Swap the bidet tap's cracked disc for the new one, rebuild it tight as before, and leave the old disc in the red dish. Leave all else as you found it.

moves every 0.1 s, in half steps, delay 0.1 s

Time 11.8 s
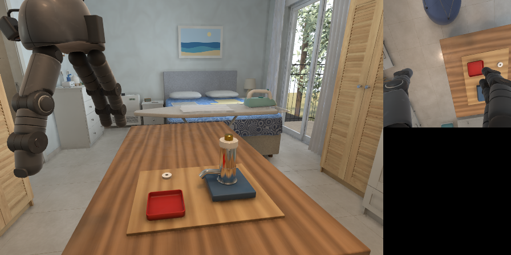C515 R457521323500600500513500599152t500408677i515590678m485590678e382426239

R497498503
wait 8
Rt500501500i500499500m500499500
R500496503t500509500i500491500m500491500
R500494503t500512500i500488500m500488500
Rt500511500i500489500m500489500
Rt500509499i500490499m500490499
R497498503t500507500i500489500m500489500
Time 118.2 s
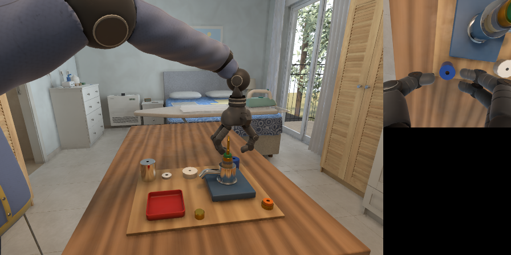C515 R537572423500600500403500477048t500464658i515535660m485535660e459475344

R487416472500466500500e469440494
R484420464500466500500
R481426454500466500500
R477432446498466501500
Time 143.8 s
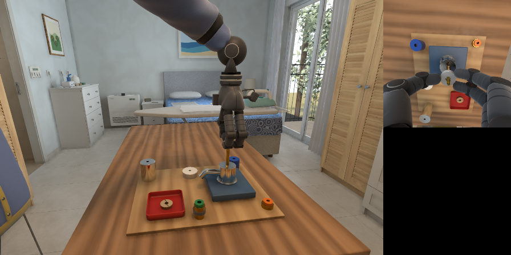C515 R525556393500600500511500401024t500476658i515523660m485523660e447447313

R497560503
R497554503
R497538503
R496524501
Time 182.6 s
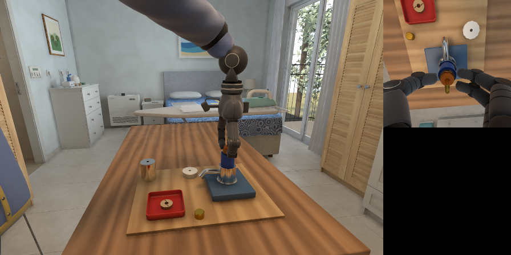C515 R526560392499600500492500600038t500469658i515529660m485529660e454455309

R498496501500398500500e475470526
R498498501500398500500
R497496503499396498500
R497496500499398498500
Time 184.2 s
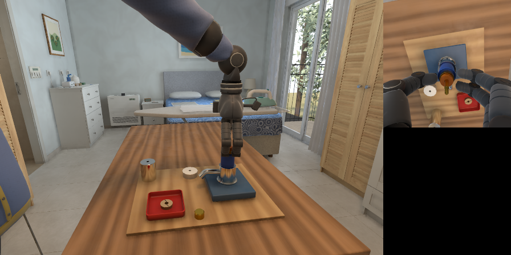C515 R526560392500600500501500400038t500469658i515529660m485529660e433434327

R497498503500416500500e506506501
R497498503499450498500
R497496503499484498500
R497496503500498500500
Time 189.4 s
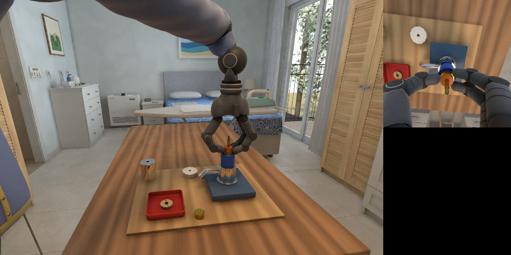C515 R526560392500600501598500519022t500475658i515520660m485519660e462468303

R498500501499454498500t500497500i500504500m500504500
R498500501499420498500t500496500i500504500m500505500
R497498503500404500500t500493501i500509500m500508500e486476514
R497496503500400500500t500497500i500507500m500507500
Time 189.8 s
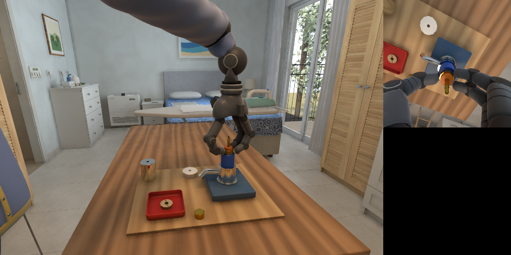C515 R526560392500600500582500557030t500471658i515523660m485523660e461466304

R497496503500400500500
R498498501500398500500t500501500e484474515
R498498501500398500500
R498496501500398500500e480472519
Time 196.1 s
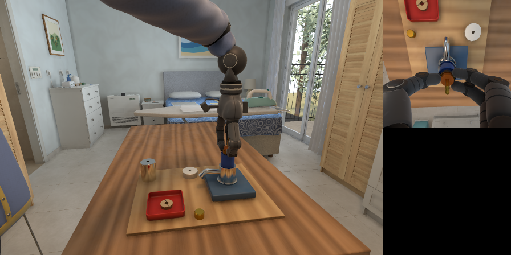C515 R526560392500600500505500600021t500476658i515520661m485520661e461466304

R498500501500594500500e512520498
R500500500500594500500e506508501
R501500502500594500500e504506505
R500500503500594500500e502506506
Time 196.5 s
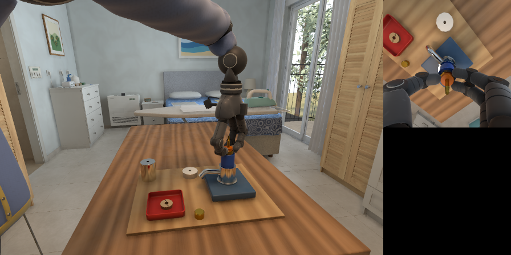C515 R526560392500600500569500572021t500476658i515519660m485519661e463469303

R498500501500594500500e502504506
R500500503500578500500
R502502499499540498500
R500502497500512500500t500508498i500494496m500489494
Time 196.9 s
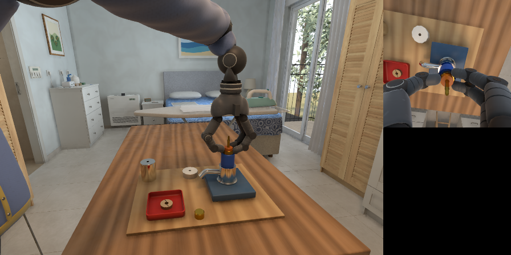C515 R525560393500600501598500520020t500476657i515517660m485521661e463470303

hold
hold
Rt500504499i500497498m500493497e495490507
R502502496499500498500t500501500i500499500m500499500
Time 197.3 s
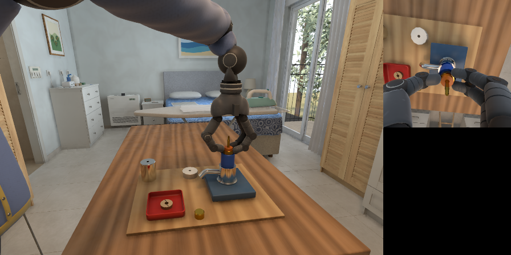C515 R525560393499600501598500519020t500476658i515517660m485521661e463470303

R500500497t500499500i500502500m500501500e494488508
R502500496499500498500t500497500i500503500m500503500e492486506
R500500497500498500500t500496500i500505500m500505500e492486506
R500496497t500492502i500513500m500508500e491484508
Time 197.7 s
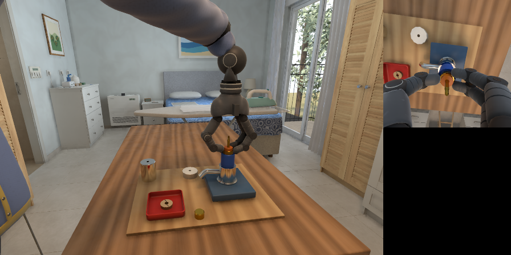C515 R526560393500600500598500520023t500474657i515517660m485523661e461466305

R500482497t500487505i500524505m500515504e482472512
R498462501t500487509i500522508m500514507e472458520
R497438503t500492506i500512507e460440530
R495424504499498498500e451432535
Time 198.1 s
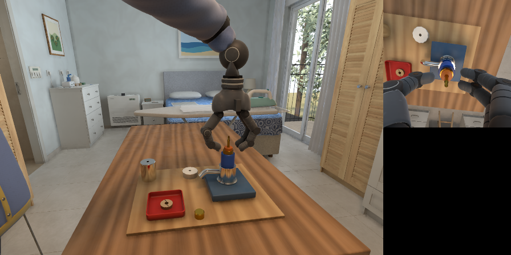C515 R526555392499600500598500520055t500461664i515540666m485537666e457459306

R488434504499488498500i500499501e459448526
R477456506500476500500e472468510
R454480509500462500500i500499500e479474494
R427494518500450500500e479472481
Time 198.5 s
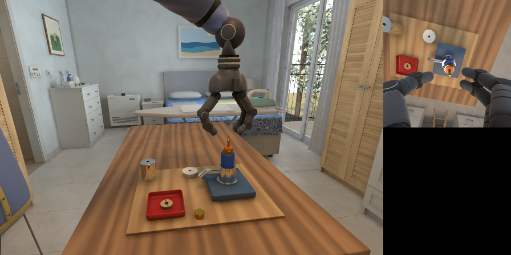C515 R522543393500600500595500532058t500460666i515540668m485540668e447447311

R407504522500440500500e478472476
R398510524500432500500t500499501e481478474
R397522525501428502500e493492475
R400534522501428502500
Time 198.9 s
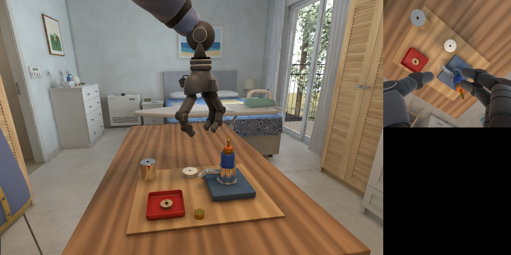C515 R502545397501600500569499572058t500459666i515540668m485540668e442440305

R402544523501428502500
R405548523500430503500
R408548523498430501500e495496507
R407550522500430500500e493494511
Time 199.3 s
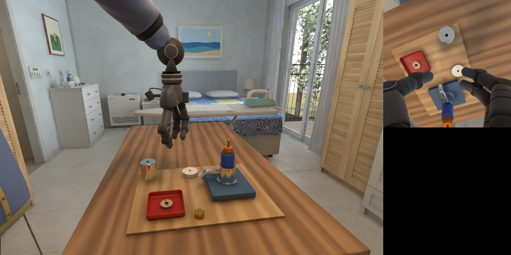C515 R482555402500600500522500598058t500459666i515540668m485540668e440438302

R411546521501434502500e498496510
R420542519501440502500e500500513
R440532515500456503500e502502512
R461520509500472503500
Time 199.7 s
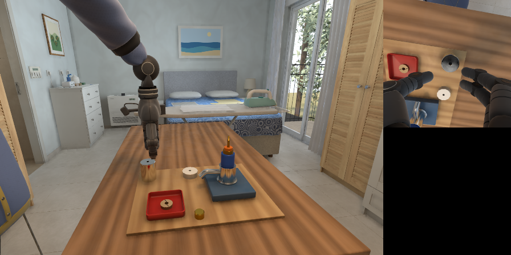C515 R464565406501600500474500597058t500459666i515540668m485540668e438436305

R481506505501486502500
hold
R498498501
hold
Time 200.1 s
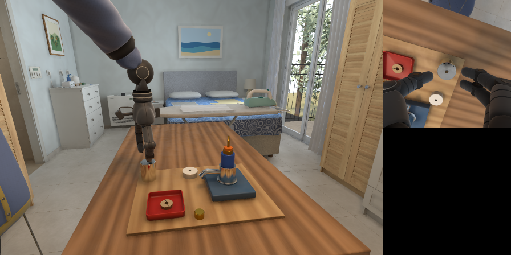C515 R460567406500600500465500594058t500459666i515540668m485540668e438436306

hold
hold
R498512501
R498530501
R498546501
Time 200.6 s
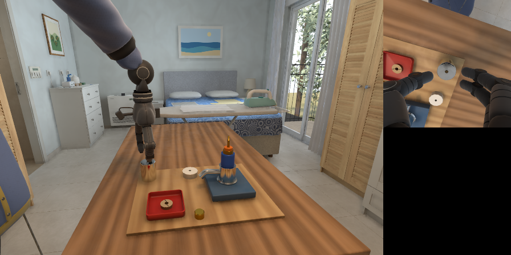C515 R460568407500600500465499594058t500459666i515540668m485540668e439437306

R498552501e523526515
R498542501e517520515
R497528503e515516509
Re511512504
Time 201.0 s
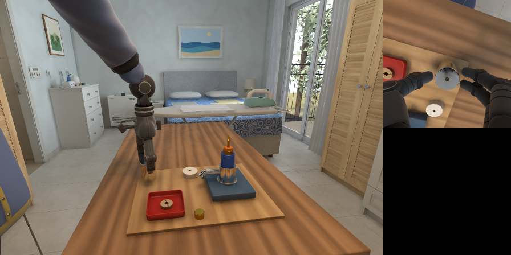C515 R460579406499600500465500594058t500459666i515540668m485540668e443442309

R498502501
hold
hold
Rt500503497i500496494m500496494
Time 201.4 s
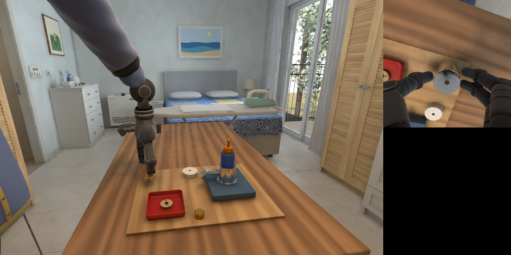C515 R460580406500600500465500594058t500459666i515540668m485540668e445443309

Rt500511492i500489492m500489492
Rt500503499i500498500m500499500
Rt500499500i500499497m500499497
Rt500496504i500502500m500502500
Rt500501501i500497497m500498497
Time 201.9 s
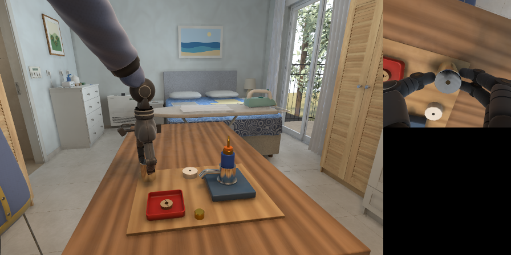C515 R460580406500600500465499594049t500463663i515535664m485535664e445443309

Rt500507498i500495497m500495497
Rt500504494i500496498m500497498
Rt500502495i500502500m500497499
Rt500500498i500498499m500498499
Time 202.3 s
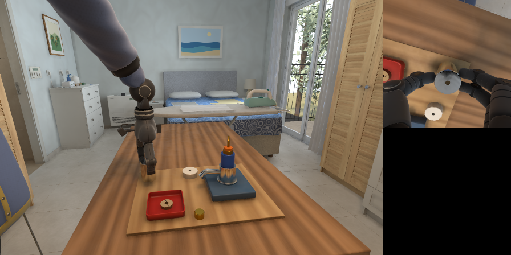C515 R460580406500600500465500594044t500465663i515532660m485532660e445443309

Rt500503499i500495498m500496498
Rt500506499i500491497m500493498
R498496501i500493498
R498480501499498498500t500507497
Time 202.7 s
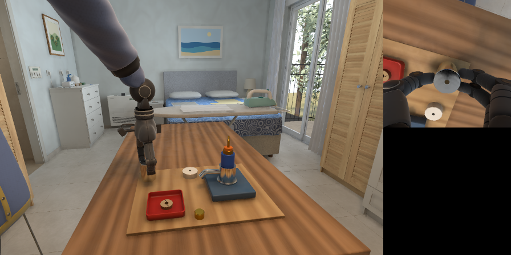C515 R460580406500600500465500594043t500465660i515531660m485530659e445443309

R503464500499494498500i500494498
R523450497500490500500
R545440492500486500500
R562432488500482500500e471470490
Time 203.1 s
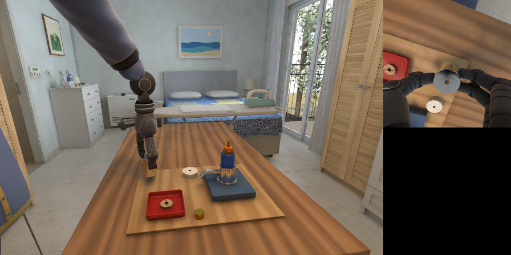C515 R463574406500600500461500592042t500465660i515530660m485529660e442440307

R571428486500478500500e467468498
R574424486499478498500
R574424486499478498500
R573426485499478498500
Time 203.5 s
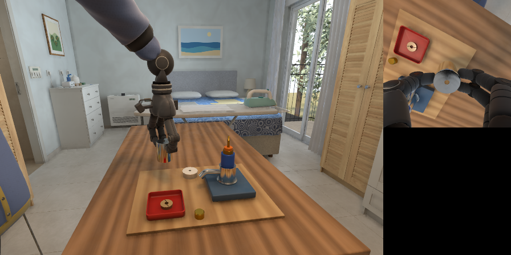C515 R478559403500600500447500585042t500465660i515530660m485529660e435433305

R575426485499478498500e472476523
R578430485499478498500e474480531
R581436486499478498500e481488536
R589450482499478498500e492498540
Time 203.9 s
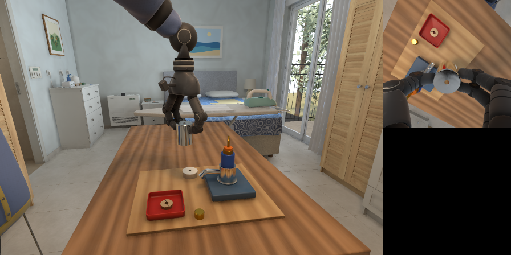C515 R495543399499600500434500575042t500465660i515530660m485529660e429428309

R594466480499478498500e513514538
R593482481499480498500e534532532
R584494483499482498500t500506498i500493498m500495498e544542526
R562500488500486497500e541540518
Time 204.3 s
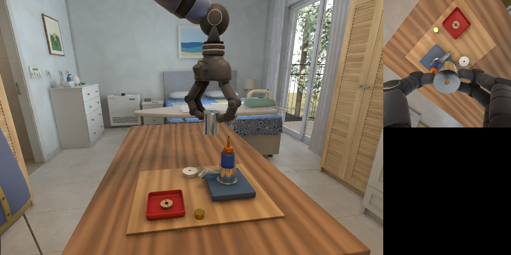C515 R515535394499600500422499563042t500465660i515530660m485529660e431430317

R538500492499490498500e532534510
R516498497
hold
hold
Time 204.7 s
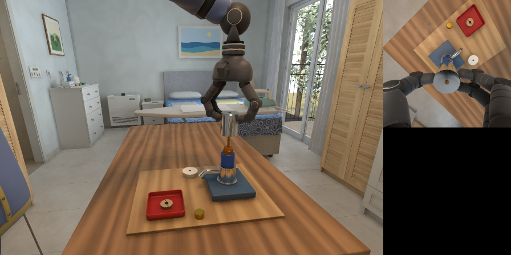C515 R526535392499600500418499557042t500465660i515530660m485529659e437436319

R497498503
hold
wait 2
R497500503
hold
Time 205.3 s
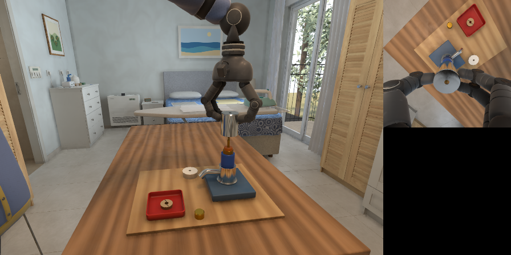C515 R526536392499600500418500557042t500465660i515530660m485529659e437436319

hold
hold
R498512504t500504499i500494497
R498528507m500496498
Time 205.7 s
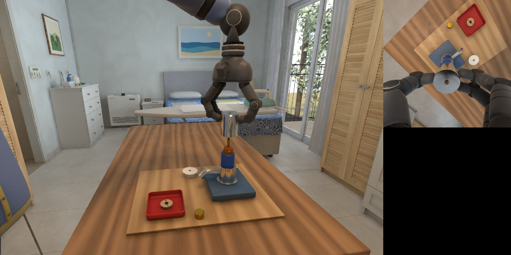C515 R526536392500600500418500557042t500465660i515530660m485529659e437436319

R498548507502500499500t500503499i500495498
R498560504m500498499
R497554500i500496499
R496540501i500497499
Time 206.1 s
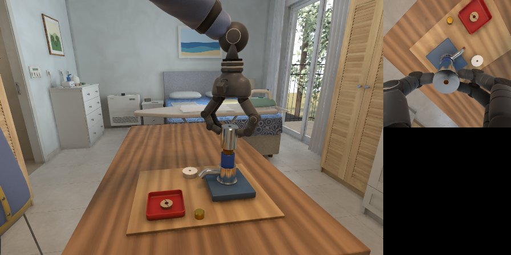C515 R526548393500600500418500557043t500464660i515530659m485528659e442440316

R497528503t500503498
R497526503
R498532501t500503499m500499500
R498538501
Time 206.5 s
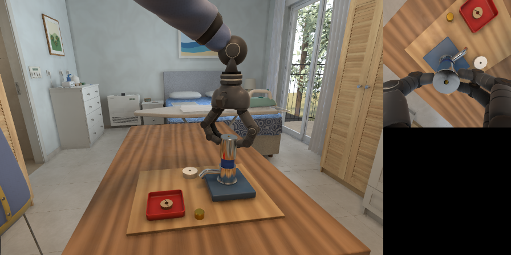C515 R526555393500600500418500557043t500464660i515530659m485529659e445444314

R497532503e514518504
R497522503
hold
R497502500
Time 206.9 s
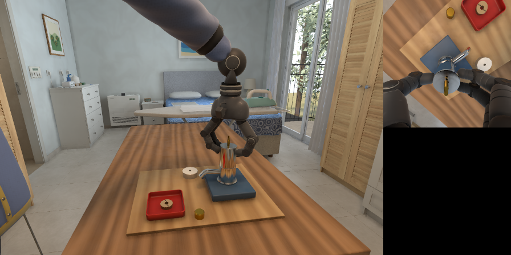C515 R526561393500600500418500557043t500464660i515530659m485529659e447447314

hold
R498500501
Rt500502500i500498500
Rt500501500i500499500m500499500
R498500501500498500500t500499501i500501500m500501500
Rt500498502i500502500m500502500
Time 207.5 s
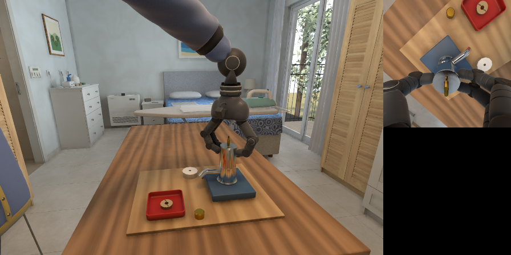C515 R526561393500600500418500557043t500464660i515530659m485529659e448447314

Rt500496506i500503501m500504500
R498498501500498500500t500496507i500504503m500505502
R497494503t500496508i500507509m500508509
R497478503t500500502i500507509m500507509
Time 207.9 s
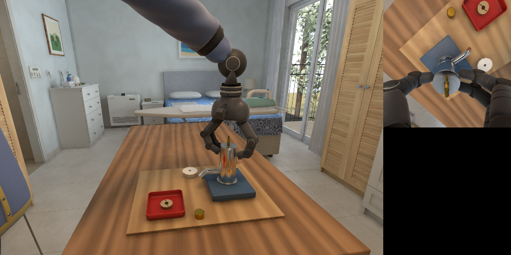C515 R526562393500600501417500555050t500460665i515533660m485532660e448447314

R497460503t500499500i500505506m500506507
R498438501t500500498
R498422501499498498500t500499500
R494424502497494500500t500501499
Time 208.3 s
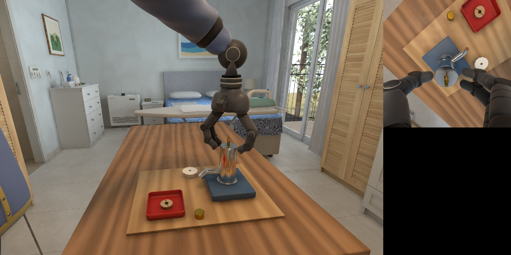C515 R526554393500600501417500555059t500458668i515540669m485540669e445444314

R488440507498490501500
R472464520500484500500t500500499
R453486528500476500500t500499500e478478511
R437500536500468500500e479480509
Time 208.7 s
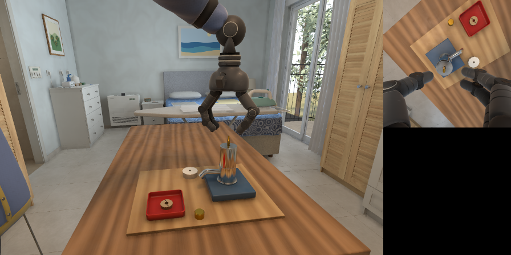C515 R523542395500600500413500548059t500459667i515540669m485540669e439438317

R429512543500466500500
R433530542500464500500
R442546537500462500500
R456562528500464500500
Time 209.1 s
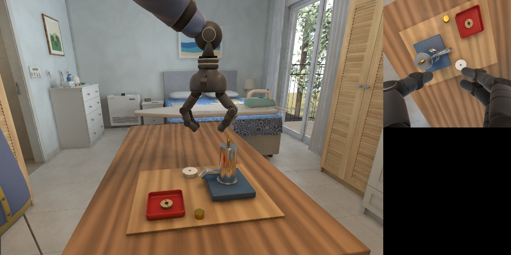C515 R509545403501600500403501525060t500458667i515540669m485540669e435434318

R464572522501464502500
R468576518501464502500e522522511
R474576516500464500500
R474576516500464500500
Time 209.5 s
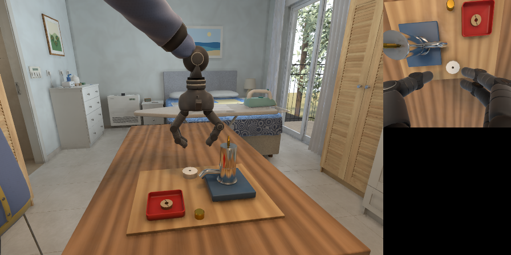C515 R501560408500600500400500497060t500458667i515540669m485540669e437437319

R476574515501466502500
R482556510503474500500
R487538506502482499500
R493516504500490500500
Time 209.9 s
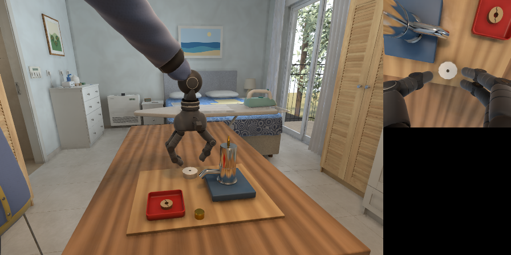C515 R497576410500600500404500472060t500458667i515540669m485540669e442442322

hold
hold
hold
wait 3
R498496501
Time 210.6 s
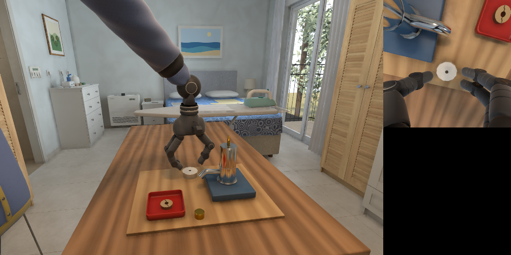C515 R496579411500600500405500468060t500458667i515540669m485540669e442442323

hold
hold
hold
R497510503
R497522503e509512511
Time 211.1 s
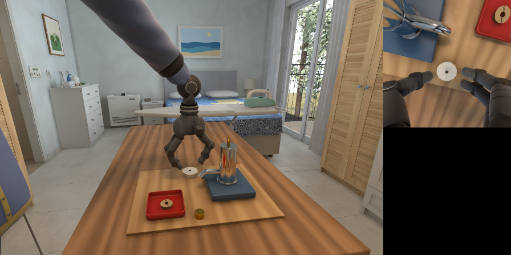C515 R496578411500600500405500468060t500458667i515540669m485540669e442442323

R497534503
R497538503
R497532503
R498520501
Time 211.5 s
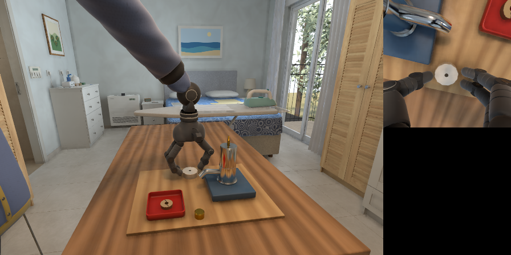C515 R496585411499600500405499468060t500458667i515540669m485540669e445445325

R498508501
hold
hold
R498504501500500500500t500505495i500492491m500492491
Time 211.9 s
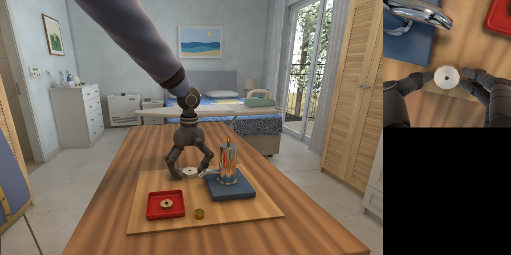C515 R496588411500600500405500468060t500458667i515540669m485540669e446447325

R498508501t500509495i500499500m500499500
R498508501t500506499i500497500m500497500
R498504501t500506500i500497502m500497502
R496506501t500505500i500494499m500495500
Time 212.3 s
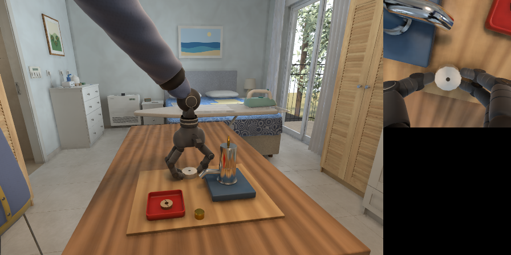C515 R496589411500600500405500468050t500464663i515536666m485536666e446447325

Ri500494498m500495499
Rt500505498i500494497m500495498
R498506501t500506498m500496498
hold
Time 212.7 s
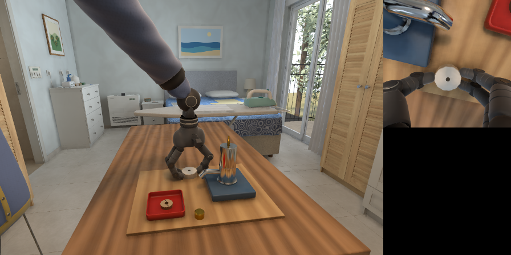C515 R496589411500600500405500468048t500464664i515535665m485534666e446447325

hold
hold
Rt500506497i500494497m500497498
hold
R498500501
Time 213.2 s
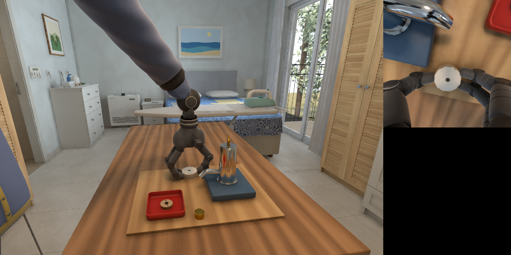C515 R496589411500600500405500468048t500464662i515534664m485534664e446448325

R498484501
R500462500500498500500
R503432497499492498500i500494497m500496498
R511412494499486498500e462456498
